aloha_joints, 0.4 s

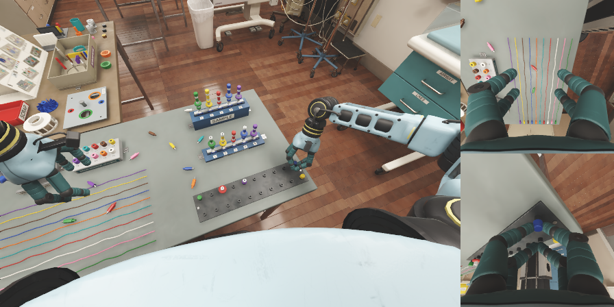R joints 59 68 -84 99 -82 82 -32, 350 -298 37, -38 23 -90, -52 -85 0, 8, tips 19 -11 130, 19 13 131, -19 5 130, -19 -4 130. L joints 81 91 -67 139 -79 99 -121, 314 303 253, 0 0 -100, -98 -19 0, 61, tips 18 38 131, 19 -39 131, -19 -38 131, -19 38 131. Torso joints 776. Base. Head -10 60. Camera 118 -11 609, 49 -9 -87, -17 -99 0
[1.410, 1.589, -1.168, 2.423, -1.384, 1.722, -2.106, 0.54, 0.018, 0.038, 0.131, 0.019, -0.039, 0.131, -0.019, -0.038, 0.131, -0.019, 0.038, 0.131, 1.032, 1.191, -1.474, 1.731, -1.429, 1.424, -0.551, 0.07, 0.019, -0.011, 0.130, 0.019, 0.013, 0.131, -0.019, 0.005, 0.130, -0.019, -0.004, 0.130, 0.776, 0.000, 0.000, 0.000, -0.173, 1.050]

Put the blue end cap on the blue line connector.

[1.410, 1.590, -1.168, 2.424, -1.384, 1.721, -2.106, 0.54, 0.018, 0.038, 0.131, 0.019, -0.038, 0.131, -0.019, -0.039, 0.131, -0.019, 0.038, 0.131, 1.059, 1.217, -1.454, 1.770, -1.411, 1.463, -0.531, 0.00, 0.019, 0.014, 0.115, 0.019, -0.027, 0.102, -0.019, -0.030, 0.101, -0.019, 0.032, 0.100, 0.776, 0.000, 0.000, 0.000, -0.173, 1.050]
